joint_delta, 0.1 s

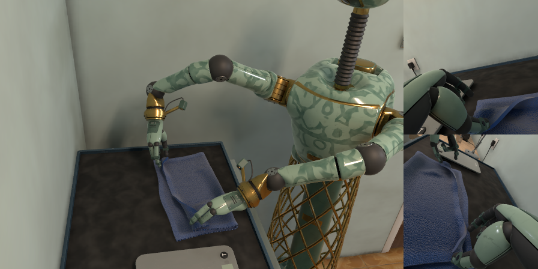R joints 123 19 -55 81 81 -78 -103, 396 -374 33, -8 25 -97, 95 31 0, 27, tips 13 12 104, 13 66 106, 5 37 62. L joints 97 -4 62 66 30 28 -55, 537 -142 42, 24 -56 -79, -93 10 -35, 27, tips 13 -12 104, 13 -67 105, 5 -37 62. Torso joints 721. Camera 1099 211 708, -71 -46 -54, -57 82 5

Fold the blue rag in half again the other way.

R524487488499485490523501t500500500i500501500m500500500 L522504497513521501495500t500500500i500500500m500499499
